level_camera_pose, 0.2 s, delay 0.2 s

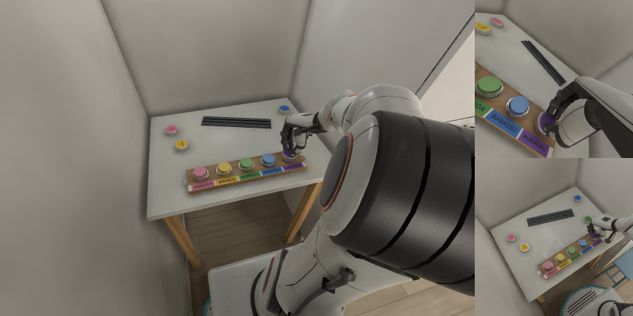R 207 551 543, -1 100 0, -29 -1 96, 17, tips 22 48 175, 34 87 177, 9 86 177, -14 60 82, -31 58 74. Camera 622, 0 74 67, 100 0 0
R552638386499600500471499596017t500500500i500500500m500500500r500500500l500500500

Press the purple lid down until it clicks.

R552635386500600499471501596041t499484502i500516501m500516501r500499502l500499504
